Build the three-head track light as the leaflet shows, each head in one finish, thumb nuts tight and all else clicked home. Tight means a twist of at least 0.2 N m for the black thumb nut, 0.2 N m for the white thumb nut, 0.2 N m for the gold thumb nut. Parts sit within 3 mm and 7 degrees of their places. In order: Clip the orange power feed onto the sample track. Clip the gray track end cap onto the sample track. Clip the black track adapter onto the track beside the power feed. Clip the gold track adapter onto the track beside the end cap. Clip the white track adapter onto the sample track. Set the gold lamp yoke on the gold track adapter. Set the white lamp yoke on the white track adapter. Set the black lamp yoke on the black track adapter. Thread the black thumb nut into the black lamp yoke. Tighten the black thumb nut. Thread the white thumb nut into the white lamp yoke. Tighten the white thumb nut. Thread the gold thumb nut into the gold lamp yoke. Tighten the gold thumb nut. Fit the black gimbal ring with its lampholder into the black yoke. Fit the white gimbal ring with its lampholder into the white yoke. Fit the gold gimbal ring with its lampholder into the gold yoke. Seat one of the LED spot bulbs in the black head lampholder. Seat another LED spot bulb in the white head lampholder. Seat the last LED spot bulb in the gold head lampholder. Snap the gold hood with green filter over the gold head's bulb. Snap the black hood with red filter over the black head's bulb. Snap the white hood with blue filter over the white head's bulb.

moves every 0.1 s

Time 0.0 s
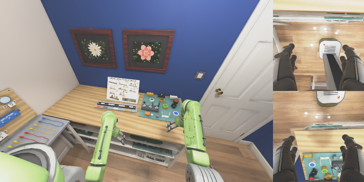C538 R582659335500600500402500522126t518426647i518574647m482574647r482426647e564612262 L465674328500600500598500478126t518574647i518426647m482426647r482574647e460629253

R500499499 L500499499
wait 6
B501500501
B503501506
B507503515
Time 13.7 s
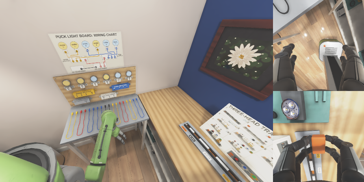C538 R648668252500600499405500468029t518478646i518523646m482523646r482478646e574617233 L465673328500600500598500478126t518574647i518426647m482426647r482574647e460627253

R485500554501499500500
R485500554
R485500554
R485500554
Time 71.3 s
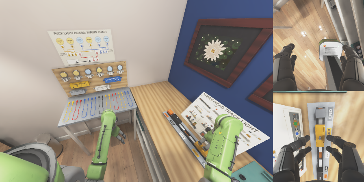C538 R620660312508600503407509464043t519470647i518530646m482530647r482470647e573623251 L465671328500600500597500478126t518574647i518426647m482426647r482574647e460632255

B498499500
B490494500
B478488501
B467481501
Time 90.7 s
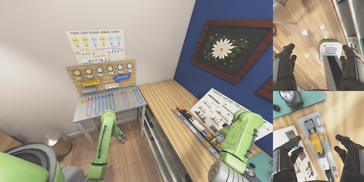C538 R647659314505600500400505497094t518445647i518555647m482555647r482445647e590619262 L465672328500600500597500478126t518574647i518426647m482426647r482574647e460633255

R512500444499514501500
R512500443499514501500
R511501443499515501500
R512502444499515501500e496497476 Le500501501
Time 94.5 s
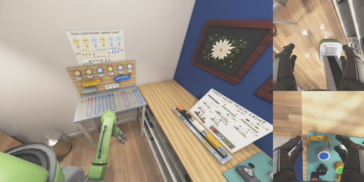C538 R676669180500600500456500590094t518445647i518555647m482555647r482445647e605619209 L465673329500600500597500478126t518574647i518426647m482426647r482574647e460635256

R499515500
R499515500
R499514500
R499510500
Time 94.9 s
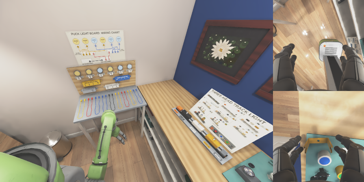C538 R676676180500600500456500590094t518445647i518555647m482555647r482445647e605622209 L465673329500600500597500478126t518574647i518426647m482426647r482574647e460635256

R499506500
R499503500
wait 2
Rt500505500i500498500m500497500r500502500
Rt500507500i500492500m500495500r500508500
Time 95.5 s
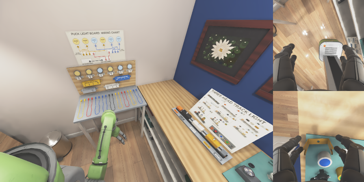C538 R676677180500600500456500590093t518446647i518555647m482554647r482445647e605622209 L465673329500600500597500478126t518574647i518426647m482426647r482574647e460635256

Ri500490500m500495500r500510500
Rt500502500i500495500m500495500r500505500
Ri500496500m500495500r500499500
Ri500498500m500495500r500498500
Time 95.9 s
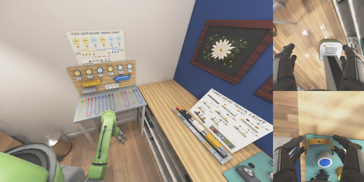C538 R676677180500600500456500590079t518451647i518547647m482549647r482452647e605622209 L465673329500600500597500478126t518574647i518426647m482426647r482574647e460635256

Rt500502500m500501500
Rt500499500m500499500r500501500
Rt500504500i500493500m500493500r500508500
Rt500509499i500485498m500484499r500516499
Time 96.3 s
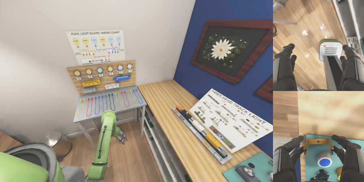C538 R676677180500600500456500590072t518454647i518542647m482547647r482452647e605622209 L465673329500600500597500478126t518574647i518426647m482426647r482574647e460635256

Rt500515499i500479497m500477498r500523498
Rt500499500i500506500m500499500r500503500
Rm500499500
Rr500503500
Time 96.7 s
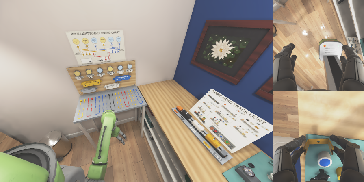C538 R676677180500600500456500590069t518456647i518541646m482548646r482452647e605622209 L465673329500600500597500478126t518574647i518426647m482426647r482574647e460635256

Rm500497500r500504500
Rm500496500
Rr500505500
Rm500495500
Rr500506500
Rm500494500
Rr500507500
R499497500m500493500
R499489500r500508500
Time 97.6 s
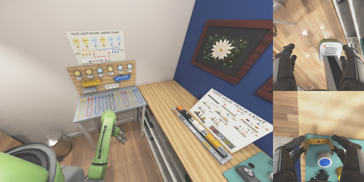C538 R676677180500600500456500590073t518455647i518544646m482547646r482453647e605622209 L465673329500600500597500478126t518574647i518426647m482426647r482574647e460635256

R499479500m500492500
R498469502
R497463506r500508499
R495464517m500491500r500509499
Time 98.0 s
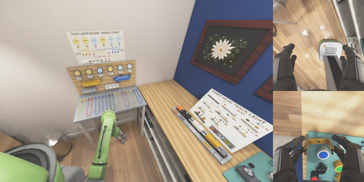C538 R675665181501600500456500590073t518455647i518544646m482547646r482453647e605618209 L465673329500600500597501478126t518574647i518426647m482426647r482574647e460635256

R493469530
R490477542500501501500m500490500r500509500
R489484550
R488491554r500510500
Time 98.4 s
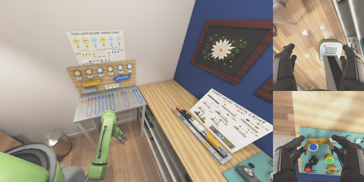C538 R672655197501600500457501590073t518455647i518544646m482547647r482453646e601616217 L465673329499600500597501478126t518574647i518426647m482426647r482574647e460635256

R488495556501501501500m500489500
R487498556
R487498555r500511500
R487498555501501501500m500488500
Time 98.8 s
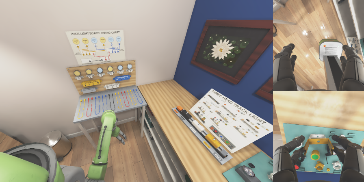C538 R668654220501600500458501591073t518455647i518544646m482547647r482453646e595617226 L465673329499600500597501478126t518574647i518426647m482426647r482574647e460634256

R487497556r500512500
R487497555501501500500
R487497555501501500500
R487498554m500487499r500513500
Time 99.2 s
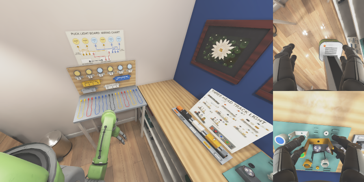C538 R663653243501600500459501591073t518455647i518544646m482547647r482453647e591618234 L465673329499600500597501478126t518574647i518426647m482426647r482574647e460634256

R487497555501501500500
R487497554
R487497554501501500500m500487499r500514499
R487497554501501501500
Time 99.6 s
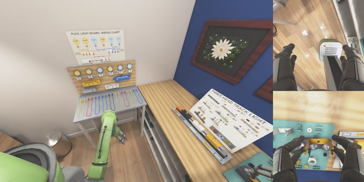C538 R658652267501600500461501592073t518455647i518544646m482546647r482453647e590618242 L465673329500600500597501478126t518574647i518426647m482426647r482574647e460634256

R488496554m500486499
R488497553501501500500r500515499
R487497553
R487497554501501500500
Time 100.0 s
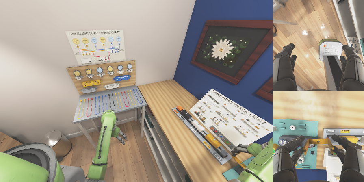C538 R653651290500600500462501593073t518455647i518544646m482546647r482453647e592617251 L465673329500600500597500478126t518574647i518426647m482426647r482574647e460634255

R487497554m500485499r500516499
R488498553501501500500
R488498550
R490500544
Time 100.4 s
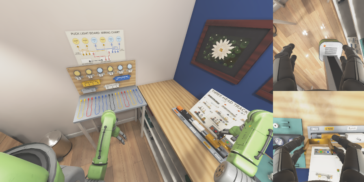C538 R648651312500600499463501593073t518455647i518544646m482546647r482453647e595615264 L465673328500600500597500478126t518574647i518426647m482426647r482574647e460634255

R491503536r500517498
R494506525501501499500m500484498
R496508515
R498506506
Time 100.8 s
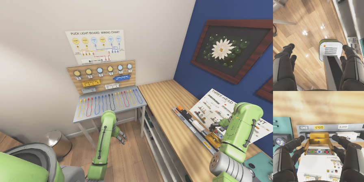C538 R645654324500600499464501593073t518455647i518544646m482547646r482454646e596617271 L465673328500600500597500478126t518574647i518426647m482426647r482574647e460634255

Rm500483499r500517499
hold
R499499499m500482499r500518499
hold
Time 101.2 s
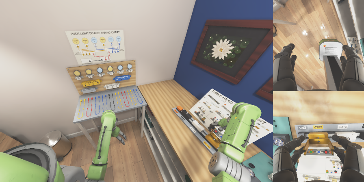C538 R645655325500600500464500593073t518455647i518544646m482547646r482454646e596618272 L465673328500600500597500478126t518574647i518426647m482426647r482574647e460634255

hold
Rm500481499
R499501498
R499503497501500501500r500519498
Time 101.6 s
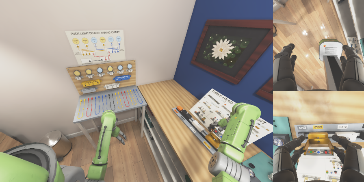C538 R645655325500600500464500593073t518455647i518544646m482546646r482454647e596618271 L465673328500600500597500478126t518574647i518426647m482426647r482574647e460634255

R499504497
R499504498m500480498e499500500
R499506499e499501500
R499506499r500520498e499503501
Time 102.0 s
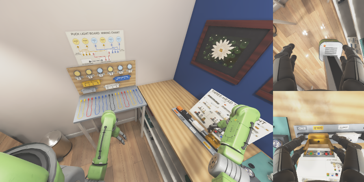C538 R645658324499600501464499593073t518455647i518544646m482546646r482454646e596619271 L465673328500600500597500478126t518574647i518426647m482426647r482574647e460635255

R499504499e499503501
Rm500479498e500500501
hold
hold
Rr500521498
Rm500478498
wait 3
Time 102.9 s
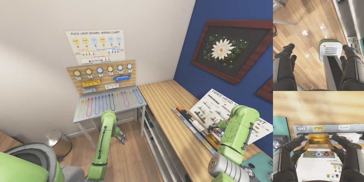C538 R645659324499600501464499593073t518455647i518544646m482546646r482454646e595620270 L465673328500600500597500478126t518574647i518426647m482426647r482574647e460635255

R498504498m500477498r500522498
R498509498
R499509499
R499505500
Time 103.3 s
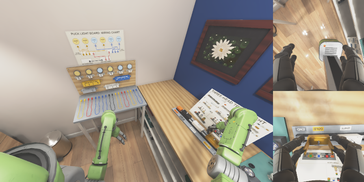C538 R645662324499600501464499593073t518455647i518544646m482546646r482454646e595622270 L465673328500600500597500478126t518574647i518426647m482426647r482574647e460635255

hold
Rr500523498
Rm500476498
hold
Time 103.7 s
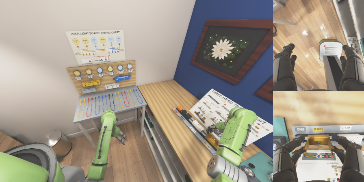C538 R645662324500600501464499593073t518455647i518544646m482546647r482454646e595622270 L465673328500600500597500478126t518574647i518426647m482426647r482574647e460635255

Rt500497500i500504500m500479498r500520498
Rt500491500i500509500m500485500r500514500
Rt500491500i500510500m500488501r500511501
Rm500490501r500510501
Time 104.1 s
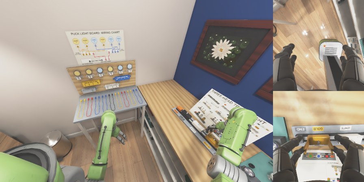C538 R645662324500600501464499593090t518447647i518553647m482546647r482453647e595622270 L465673328500600500597500478126t518574647i518426647m482426647r482574647e460635255

Rm500491501r500509501
Rt500499500m500493500r500507501
Rm500495500r500506500
Rm500496500r500504500
Rm500498500r500503500
Rm500499500r500501500
Rm500500499r500501500
Rm500502499r500499500
Rm500503500r500498500
Rm500504500r500496500
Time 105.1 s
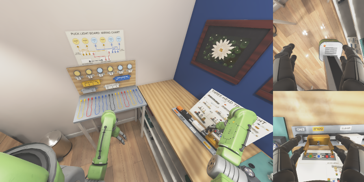C538 R645663324499600501464499593093t518445647i518555646m482549647r482451647e595622270 L465673328500600500597500478126t518574647i518426647m482426647r482574647e460635255

Rm500505500r500495499
Rr500495499
hold
hold
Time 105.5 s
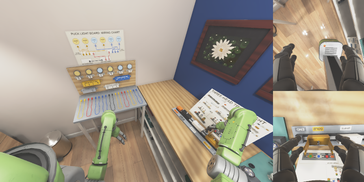C538 R645662324499600501464499593093t518445647i518555646m482554647r482446647e595622270 L465673328500600500597500478126t518574647i518426647m482426647r482574647e460635255

Rm500501500
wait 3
R499498499
R499490499
R500480498
R501473494
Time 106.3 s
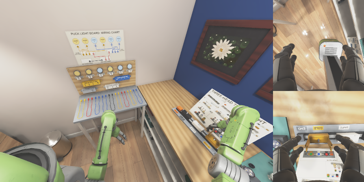C538 R645657324500600501464499593093t518445647i518555646m482554647r482445647e595620270 L465673328500600500597500478126t518574647i518426647m482426647r482574647e460635255

R501473488
R504480476
R508488463
R511495453
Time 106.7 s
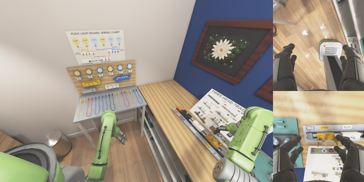C538 R648650313500600501464499593094t518445647i518555646m482555647r482445647e595616265 L465673328500600500597500478126t518574647i518426647m482426647r482574647e460635255

R512498448499499500500
R512501447
R512503447
R512506447
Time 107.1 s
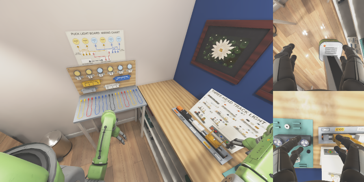C538 R653651291500600501463499593094t518445647i518555646m482554647r482445647e593616253 L465673329500600500597500478126t518574647i518426647m482426647r482574647e460635255

R512508447
R513509448
R512510448
R512509448
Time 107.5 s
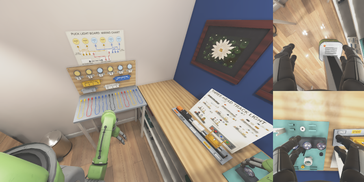C538 R659655269500600501463499593094t518445647i518555646m482554647r482445647e592619244 L465673329500600500597500478126t518574647i518426647m482426647r482574647e460635255

R512509448
R512509448
R511509448
R511509448
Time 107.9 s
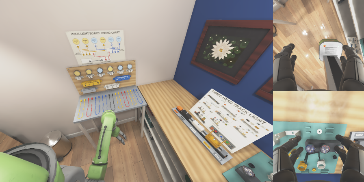C538 R664659248499600501463499593094t518445647i518555646m482554647r482445647e592621236 L465673329500600500597500478126t518574647i518426647m482426647r482574647e460635256

R512509448
R512509450
R511508452
R509508458
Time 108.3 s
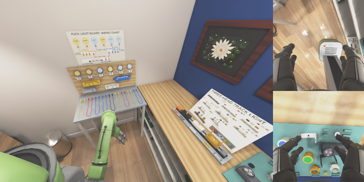C538 R669663227499600501463499593094t518445647i518555646m482554647r482445647e596623229 L465673329500600500597500478126t518574647i518426647m482426647r482574647e460635256

R507507465
R505507474
R503506482
R501503491
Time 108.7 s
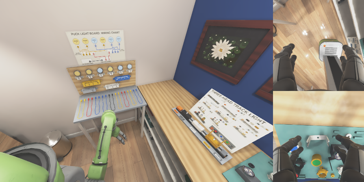C538 R672666217499600501463499593094t518445647i518555646m482554647r482445647e598623225 L465673329500600500597500478126t518574647i518426647m482426647r482574647e460635256

R499500497
hold
hold
R499505500
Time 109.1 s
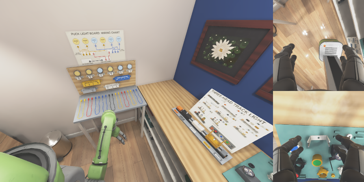C538 R672667217500600500463500593094t518445647i518555646m482554647r482445647e598624225 L465673329500600500597500478126t518574647i518426647m482426647r482574647e460635256

R500511501499500499500
R500514500
R500514500
R499514500
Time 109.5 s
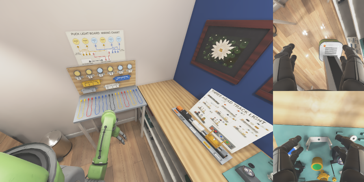C538 R672673217500600500463500593094t518445647i518555646m482554647r482445647e597627225 L465673329500600500597500478126t518574647i518426647m482426647r482574647e460635256

R498513500
R498510499
R498507499
hold
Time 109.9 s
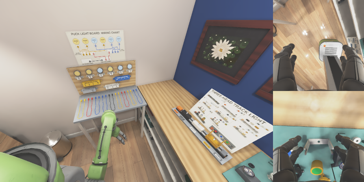C538 R672677217500600500463501593094t518445647i518555646m482554647r482445647e597629225 L465673329500600500597500478126t518574647i518426647m482426647r482574647e460635256

R499500500
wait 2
Rt500503500i500497500m500499499r500503500
Rt500505500i500494500m500493499r500505500
Rt500505500m500491500r500505500
Ri500494500m500495500r500505500
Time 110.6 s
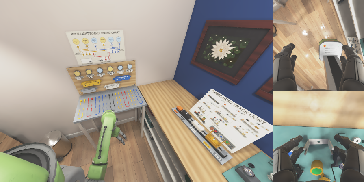C538 R672677217500600500463501593085t518450647i518550646m482549646r482449646e596629225 L465673329500600500597500478126t518574647i518426647m482426647r482574647e460635256

Ri500495500m500496500r500505500
Rt500502500m500500501
Rt500503500m500501500r500501500
Rt500504500
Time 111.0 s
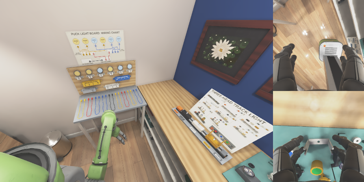C538 R672677217500600500463501593078t518452647i518546646m482548647r482452646e596629225 L465673329500600500597500478126t518574647i518426647m482426647r482574647e460635256

Rt500501500i500495500m500495500r500505500
Rt500505500i500488500m500488500r500512500
Rt500510499i500481498m500480498r500520498
Rt500511499i500482498m500478498r500522498
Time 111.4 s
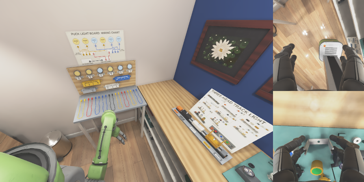C538 R672677217500600500463501593060t518459646i518535646m482546647r482453646e596629225 L465673329500600500597500478126t518574647i518426647m482426647r482574647e460635256

Rt500496500i500510501m500498500r500502500
hold
Rr500503500
Rt500498500
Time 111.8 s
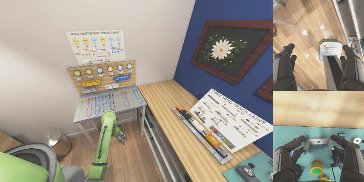C538 R672677217500600499463501593071t518455646i518543647m482547647r482452646e596629225 L465673329500600500597500478126t518574647i518426647m482426647r482574647e460635256

Rm500496499r500504500
R499498499r500505500
R499491499m500495500
R499483499r500506500
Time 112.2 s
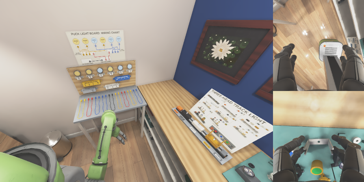C538 R672676217500600500463501593073t518455646i518544647m482547646r482452646e597629225 L465673329500600500597500478126t518574647i518426647m482426647r482574647e460635256

R498472500m500494500
R498464500m500494500r500507500
R499460500m500493500
R499463499r500508500
